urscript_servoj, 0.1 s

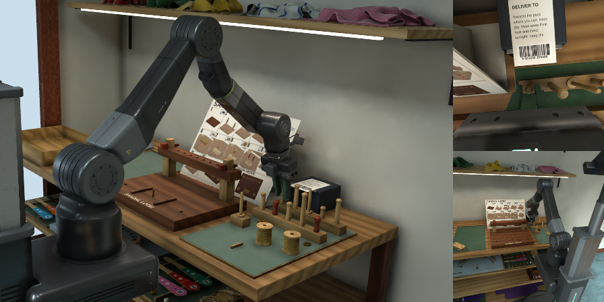R joints -5 54 72 -2 39 6, 705 -16 66, 26 0 -97, 0 -100 0, 25. Torso joints 480. Base. Camera -524 -1056 626, 66 70 -26, 73 -68 5
servoj([-0.0841, 0.9454, 1.2535, -0.0365, 0.6827, 0.1128])
rq_move(197)
set_torso([0.480])
set_base([0.000, 0.000, 0.0000])

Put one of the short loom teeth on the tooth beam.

rq_move(255)
